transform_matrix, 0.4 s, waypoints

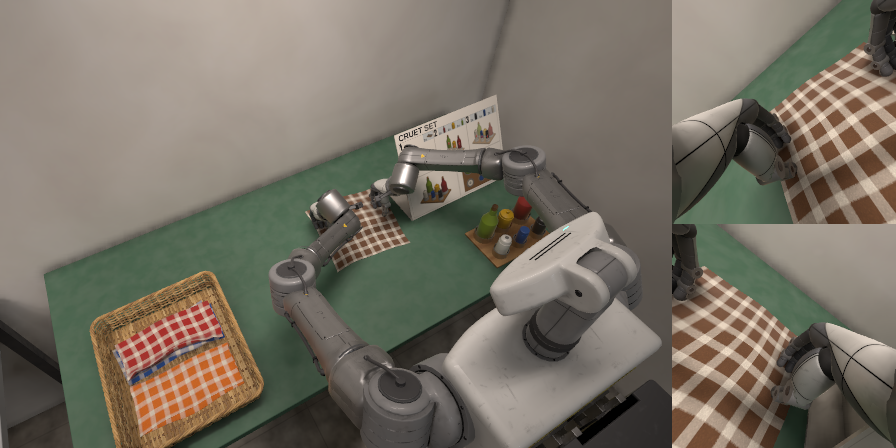R 758 -211 18, -10 1 -99, 99 -9 -10, 31, tips 15 27 134, 25 74 135, 6 74 135, -12 75 131. L 775 -10 19, -10 1 -99, -99 9 10, 31, tips 15 -27 134, 25 -74 135, 7 -75 135, -11 -75 131. Base. Camera -33 403 1165, 55 -30 -78, -50 -87 -1
right matrix: 0.088 0.991 -0.100 0.758 0.996 -0.087 0.006 -0.211 -0.003 -0.100 -0.995 0.018; gripper: 0.031; thumb: 0.015 0.027 0.134; index: 0.025 0.074 0.135; middle: 0.006 0.074 0.135; ring: -0.012 0.075 0.131
left matrix: -0.090 -0.991 -0.101 0.775 -0.996 0.089 0.011 -0.010 -0.001 0.102 -0.995 0.019; gripper: 0.031; thumb: 0.015 -0.027 0.134; index: 0.025 -0.074 0.135; middle: 0.007 -0.075 0.135; ring: -0.011 -0.075 0.131
base: 0.000 0.000 0.000

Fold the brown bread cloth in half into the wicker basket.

right matrix: 0.087 0.991 -0.101 0.757 0.996 -0.087 0.006 -0.211 -0.003 -0.102 -0.995 0.013; middle: 0.006 0.075 0.135; ring: -0.012 0.076 0.131
left matrix: -0.090 -0.991 -0.102 0.774 -0.996 0.089 0.011 -0.010 -0.002 0.102 -0.995 0.017; thumb: 0.014 -0.027 0.134; index: 0.024 -0.074 0.136; ring: -0.011 -0.076 0.131
